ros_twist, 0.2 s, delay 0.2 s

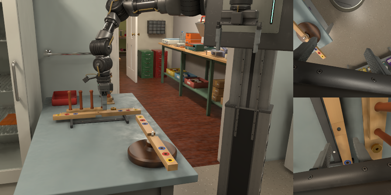R 246 -625 889, 0 0 -100, -71 -70 0, 50. L 317 0 1215, 0 0 -100, 0 100 0, 110. Base. Camera 1265 197 1300, -84 -48 -27, -50 87 1

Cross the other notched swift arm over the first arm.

right_twist: {linear: {x: -0.003, y: -0.001, z: -0.070}, angular: {x: 0.00, y: 0.00, z: 0.00}}
right_gripper: {position: 0.050}
left_twist: {linear: {x: 0.000, y: 0.000, z: 0.000}, angular: {x: 0.00, y: 0.00, z: 0.00}}
left_gripper: {position: 0.110}
cmd_vel: {linear: {x: 0.000, y: 0.000}, angular: {z: 0.00}}
